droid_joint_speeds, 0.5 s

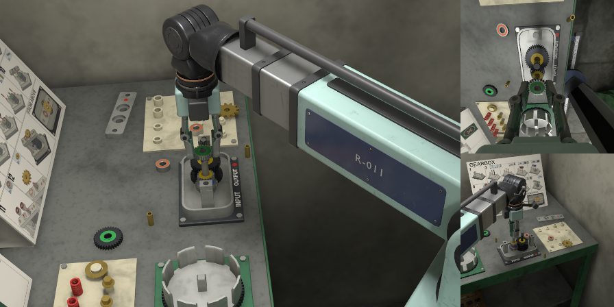R joints 15 91 60 59 0 -90 38, 611 -148 125, 0 0 -100, -80 -61 0, 31. Torso joints 715. Base. Camera -43 654 934, 47 -63 -62, -83 -56 -5

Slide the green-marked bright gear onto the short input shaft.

[0.00, -0.03, 0.000, 0.000, 0.00, 0.03, 0.00, 1.00, 0.000, 0.000, 0.000, 0.000]
